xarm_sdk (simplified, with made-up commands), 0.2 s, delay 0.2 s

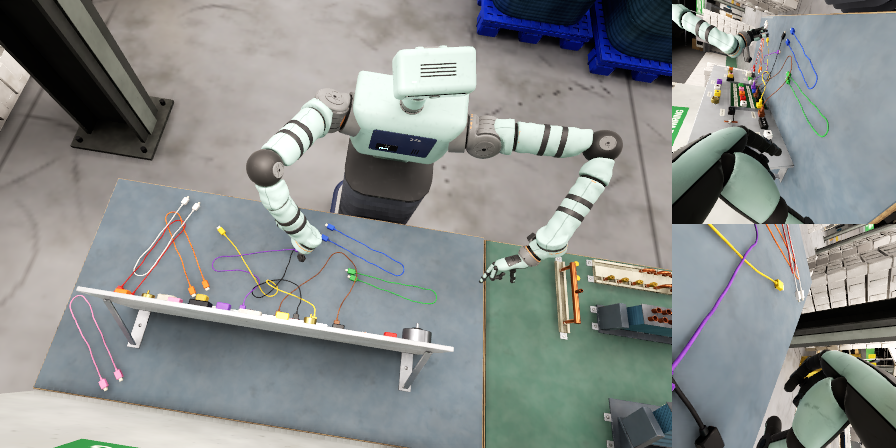R 322 -316 69, -48 13 -87, -26 -97 0, 19, tips 14 17 91, 14 61 91, 6 37 62. L 436 363 174, 50 9 -86, -17 99 1, 61, tips 13 11 103, 13 -89 104, 6 -36 62. Base. Camera 764 -165 1290, -36 0 -93, -15 99 6
right.set_servo_cartesian([322.1, -316.3, 69.1, -179.8, 30.0, -14.9])
right.set_gripper_position(202)
right.move_thumb(13.8, 17.2, 90.7)
right.move_index(14.2, 61.2, 91.4)
right.move_middle(5.5, 36.6, 62.3)
left.set_servo_cartesian([436.2, 362.6, 174.2, 179.6, 30.3, -170.6])
left.set_gripper_position(639)
left.move_thumb(12.8, 10.7, 103.0)
left.move_index(12.7, -88.7, 103.9)
left.move_middle(5.6, -36.1, 62.2)
base.move(0.0, 0.0, 0.0)

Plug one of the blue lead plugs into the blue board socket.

right.set_servo_cartesian([320.8, -310.5, 71.8, -180.3, 29.9, -15.1])
right.set_gripper_position(204)
right.move_thumb(13.9, 17.5, 90.7)
right.move_index(14.2, 61.3, 91.3)
right.move_middle(5.5, 36.1, 62.2)
left.set_servo_cartesian([434.1, 370.9, 171.9, 180.1, 30.3, -170.4])
left.set_gripper_position(637)
left.move_thumb(13.1, 10.3, 102.8)
left.move_index(12.0, -88.4, 103.9)
left.move_middle(5.6, -36.2, 61.8)
base.move(-3.4, 36.9, 0.0)
